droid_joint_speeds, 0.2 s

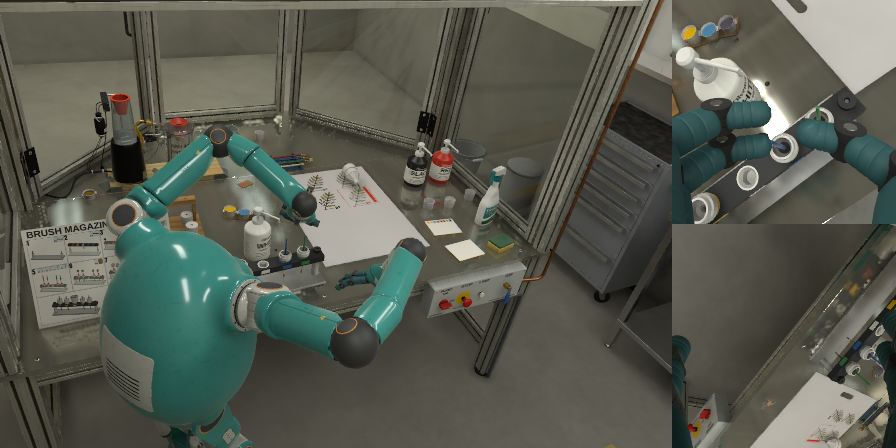R joints 74 132 -58 121 143 -83 -90, 244 -380 343, 4 41 -91, -20 90 39, 126, tips 0 -75 146, 12 74 147, -12 74 147. L joints 130 22 -103 94 -92 90 20, 480 7 287, 55 44 -71, 38 -89 -25, 15, tips 0 17 129, 12 -16 130, -12 -15 130. Torso joints 486. Base. Camera -732 -820 1334, 71 40 -58, 56 -82 11

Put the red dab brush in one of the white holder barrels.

[0.00, 0.00, 0.00, 0.00, 0.00, 0.00, -0.01, 0.00, 0.000, 0.000, 0.000, 0.000, 0.000, 0.000, 0.000, 0.000, 0.000, -0.06, 0.48, 0.31, 0.01, 0.35, -0.16, -0.78, 0.88, 0.000, 0.000, 0.000, 0.000, 0.000, 0.000, 0.000, 0.000, 0.000, 0.000, 0.000, 0.000, 0.00]
